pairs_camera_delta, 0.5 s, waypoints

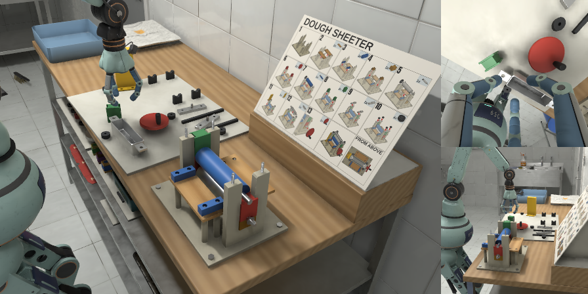R -292 -148 1171, -2 82 57, 63 45 -63, 49, tips 0 -33 146, 28 16 146, -28 17 146. Base. Camera 660, 2 -83 -56

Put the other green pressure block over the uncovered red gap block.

position x=-43 y=+5 z=+54 rotation rx=-1.1 ry=+24.4 rz=+16.6 grip=+1 thumb thumb_x=+0 thumb_y=+0 thumb_z=+0 index index_x=+0 index_y=+0 index_z=+0 middle middle_x=+0 middle_y=+0 middle_z=+0 | base forward=+0 left=+0 turn_left=+0.0
